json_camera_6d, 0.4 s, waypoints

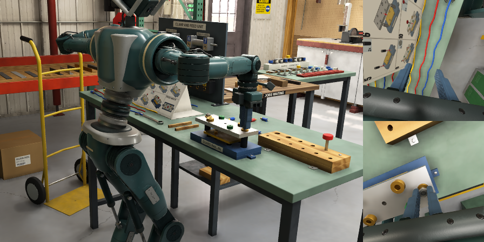R 220 12 1401, -2 96 27, 45 25 -86, 16. L -273 -257 2027, -3 96 28, -81 14 -57, 50. Base. Camera 506, 3 -96 -28
{"right": {"position": [0.220, 0.012, 1.401], "rotation": [0.891, -0.107, 0.440, 0.453, 0.250, -0.856], "gripper": 0.016}, "left": {"position": [-0.273, -0.257, 2.027], "rotation": [0.584, 0.242, -0.774, -0.811, 0.135, -0.570], "gripper": 0.050}, "base": [0.000, 0.000, 0.000]}

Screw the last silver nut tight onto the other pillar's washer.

{"right": {"position": [0.221, 0.014, 1.401], "rotation": [0.916, 0.120, -0.383, -0.401, 0.242, -0.883], "gripper": 0.000}, "left": {"position": [-0.272, -0.258, 2.027], "rotation": [0.585, 0.243, -0.774, -0.811, 0.135, -0.570], "gripper": 0.050}, "base": [0.000, 0.000, 0.000]}
